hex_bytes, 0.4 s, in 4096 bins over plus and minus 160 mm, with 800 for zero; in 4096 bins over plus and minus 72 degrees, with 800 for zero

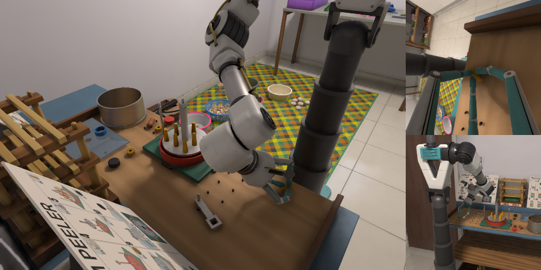R 216 525 458, 62 73 29, -66 69 -31, 8, tips 0 -8 197, 11 5 198, -11 5 198. Base. Camera 567, -1 60 80, 100 2 0

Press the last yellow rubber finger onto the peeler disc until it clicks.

51D71D5D15647D9888FFF8008008007E380E7F880E8067F6800800800
